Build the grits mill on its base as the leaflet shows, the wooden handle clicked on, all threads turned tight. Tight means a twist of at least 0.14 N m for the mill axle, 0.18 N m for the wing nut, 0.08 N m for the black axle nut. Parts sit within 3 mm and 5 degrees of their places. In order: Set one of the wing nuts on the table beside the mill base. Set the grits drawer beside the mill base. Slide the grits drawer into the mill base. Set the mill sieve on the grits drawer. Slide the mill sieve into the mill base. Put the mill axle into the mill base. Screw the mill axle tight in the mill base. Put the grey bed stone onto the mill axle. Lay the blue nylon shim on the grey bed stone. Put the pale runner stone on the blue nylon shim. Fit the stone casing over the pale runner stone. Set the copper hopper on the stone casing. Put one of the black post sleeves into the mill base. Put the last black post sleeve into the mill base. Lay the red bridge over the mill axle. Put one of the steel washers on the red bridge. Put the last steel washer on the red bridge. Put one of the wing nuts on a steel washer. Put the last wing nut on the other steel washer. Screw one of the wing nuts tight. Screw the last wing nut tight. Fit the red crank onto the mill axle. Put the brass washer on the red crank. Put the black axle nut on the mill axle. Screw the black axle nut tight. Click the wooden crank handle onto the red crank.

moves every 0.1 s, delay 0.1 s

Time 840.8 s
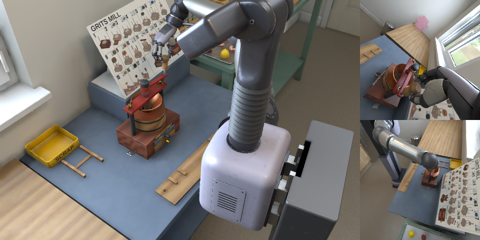C543 R482678524498600495422495437023t513521605i520556605m505556605r492536547e542633484

hold
R501498498
hold
hold
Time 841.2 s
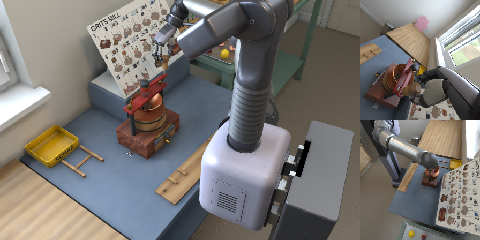C543 R482678524498600495422495437023t512521605i521556605m506556606r492536547e542633484

R500499498
hold
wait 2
R499500498502500502500
R498500498503500504500
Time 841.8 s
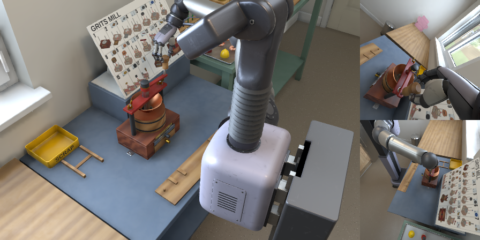C543 R482678524498600495422495437023t512521605i521556605m506556606r492536547e543632483

hold
hold
hold
hold
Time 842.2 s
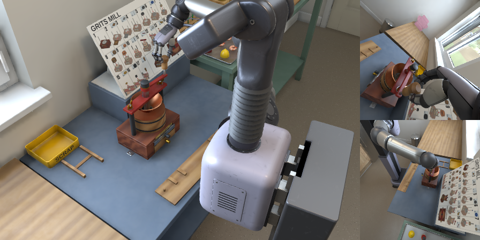C543 R482678524495600497423494437023t512521605i521556605m506556606r492536547e545633483

R500500498t503518495m499491497
R501502498
R501504498
R501505498
R500505498
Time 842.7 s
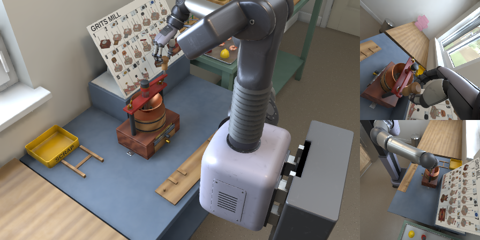C543 R482679524495600497423494437023t513521605i521556605m505556606r492536547e545633484

R500505498
hold
hold
R500500499
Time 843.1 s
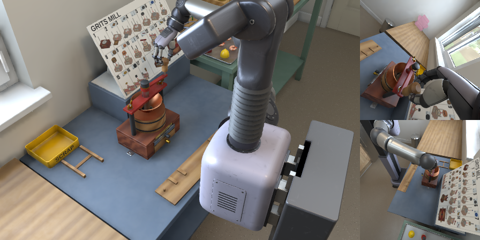C543 R482681523495600497422494437023t513520605i521556605m505556606r492536547e546634484

hold
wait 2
R500503498t503527490i497486496m500488494r500500501
R499508499t504533486i497483494m499485492
R499512499i497482494
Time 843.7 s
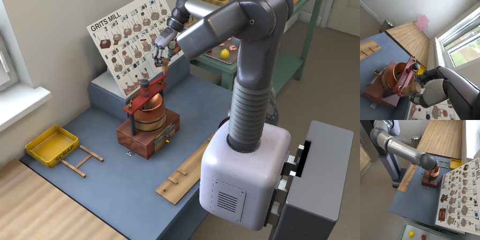C543 R482681524495600497423494437023t513521605i520556605m505556605r492536547e546634484

R499513499500500501500t504534486m499484493r500501500
R499512498t504533485
R500511498
R500510498
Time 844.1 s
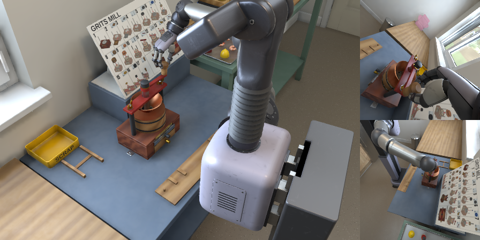C543 R482685524494600497422494437022t513521605i519556605m505555605r492536547e545635484

R500511498
R499511498
hold
hold
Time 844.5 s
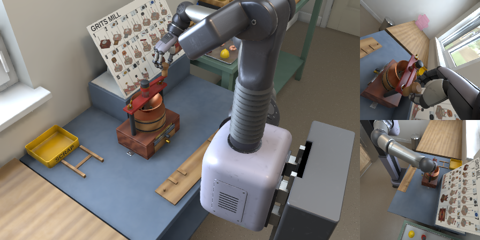C543 R482686523493600497422493437022t513521604i519556605m505555605r492537547e546636484

R499509499
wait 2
R499504499
R499499499
R499495499
R499492499
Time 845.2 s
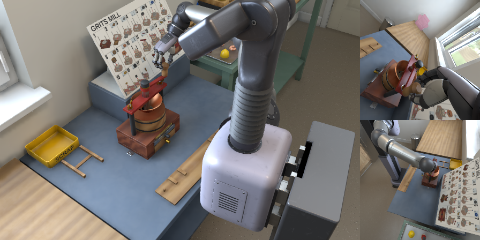C543 R482686523493600497422493437022t513520604i519555605m505554604r492537547e545636484

R499492498
hold
hold
hold
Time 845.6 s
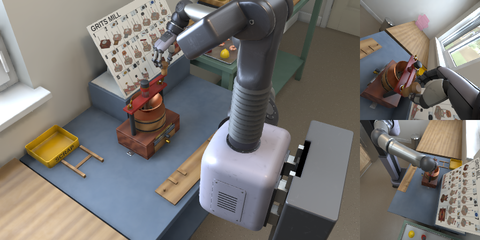C543 R481685523494600497423493437022t513521604i519556605m505555605r492537547e546635484

hold
R496500502499500500500
R492501505497500500500
R489502508496500500500
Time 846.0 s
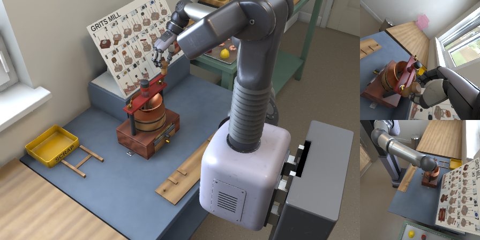C543 R481685524494600497423493437022t513521604i519556605m505555605r492537547e545635484

R488502508496500501500
R491501505497500501500
R495500502
Rt507533487m499483492
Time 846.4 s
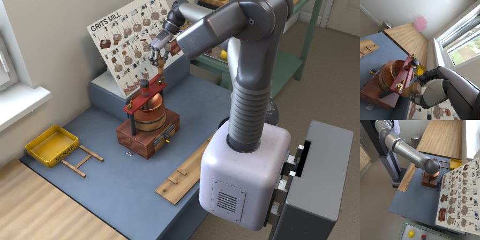C543 R478685526494600493423490437022t511521604i519556605m505556605r492537547e536636484

hold
hold
hold
R503499497500500501500
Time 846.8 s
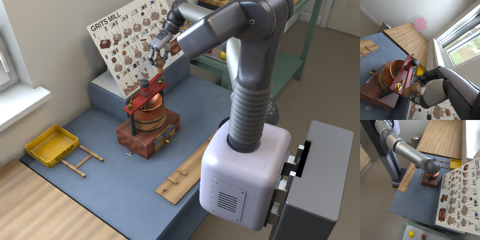C543 R478685526493599492423490437022t511521604i519556605m504556605r492537547e535637484

R507499494501500502500
R510500493501501503500
R510499492501501503500
R507499494
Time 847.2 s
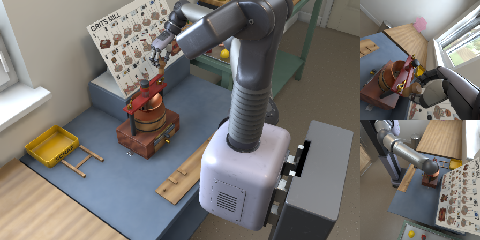C543 R479686525492599493423489437022t512521604i519556606m504556605r492537547e539636484

R504499495500500502500
hold
hold
R500499498
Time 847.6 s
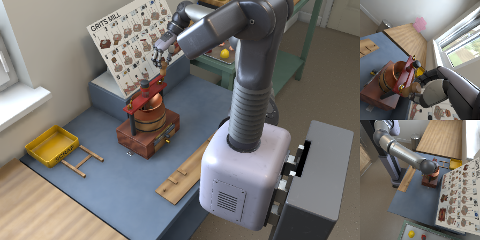C543 R481686524490599494423488437022t513521604i519556606m504555605r492537547e543636484

hold
R500499498500500500500t502518495i499490497m500491496
Rt499500500i500499500m500499500
Rt500499500i500502500m500502500
Rt500498500i500503500m500503500
Rt500497500i500504500m500504500
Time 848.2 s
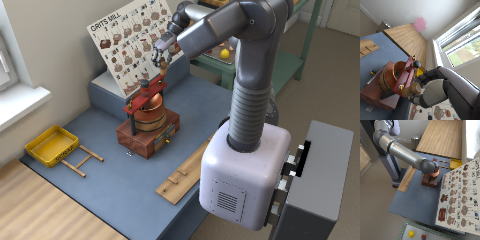C543 R481686524490599494423488437026t513519605i519558606m504557605r492537547e544636484

Rt500493500i500507500m500508500r500499502
Rt500491500i500508500m501509500r500499504
Rt500494500r500499504
Rr500499504
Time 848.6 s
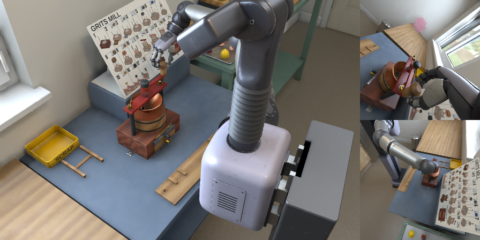C543 R481686524490599494423488437041t513512605i519566606m504565605r492536550e544636484

Rt499500500i501501500r500499504
R500495499t499498500i501504500m500504500
R500489499r500499503
R501479499t500498500
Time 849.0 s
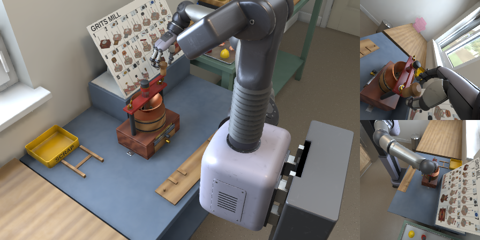C543 R481685524490599493423488437047t513510605i520569606m505569605r492534554e544636484

R502471498
R509466498t500492500i500507500m500508500
R519466497t500490500i500510500m501510500
R528468496
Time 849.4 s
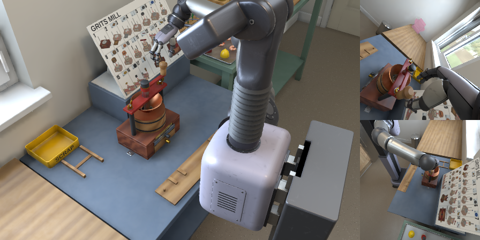C543 R482677524490599494423488437057t512505605i520574606m505574606r492534556e544634484

R534471495m500504500
R532476495
R526481496
R517488497
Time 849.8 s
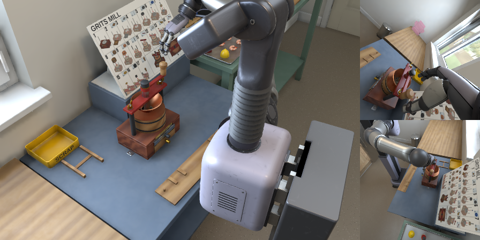C543 R492668523489599494423488437070t512498605i520581606m505580606r492534556e553633483

R509493498
R504497498
hold
hold
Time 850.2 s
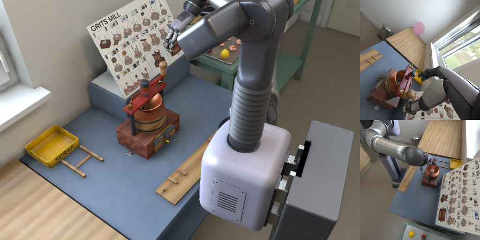C543 R495666523490599494423488437070t512498605i520581606m505581606r492534556e556634482

hold
hold
hold
hold
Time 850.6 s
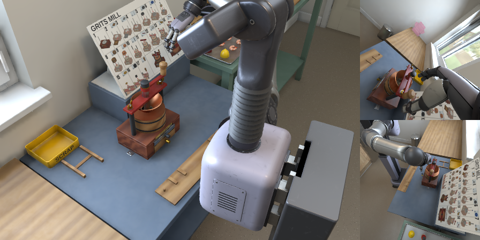C543 R495666523490599494423488437070t512498605i520581606m505581606r492534556e556634482

hold
hold
hold
hold
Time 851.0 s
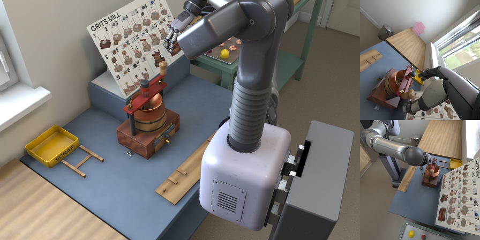C543 R495666523490599494423488437070t512498605i520581606m505581606r492534556e556634482

done
